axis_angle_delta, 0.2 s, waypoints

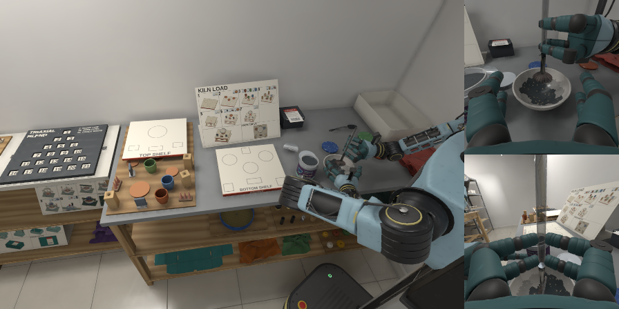R 406 -213 160, 65 76 4, 76 -65 -8, 4, tips 19 -10 108, 19 10 108, -19 10 108, -19 -10 108. L 355 -168 99, 61 -77 -21, -78 -62 0, 112, tips 18 66 131, 19 -66 131, -19 -66 131, -19 66 131. Base. Camera 102 667 918, 53 -45 -72, -63 -78 2

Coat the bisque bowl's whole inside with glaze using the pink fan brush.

right position: -0.5 1.2 1.1; rotation: -0.54 -0.27 0.80 7.5; gripper: 0.0; thumb: 0.0 0.5 -0.4; index: 0.0 -0.9 -0.7; middle: 0.0 -0.9 -0.6; ring: 0.0 0.8 -0.6
left position: 0.2 -0.2 -0.4; rotation: 0.70 0.65 -0.30 0.3; thumb: 0.0 0.0 0.0; middle: 0.0 0.0 0.0; ring: 0.0 0.0 0.0
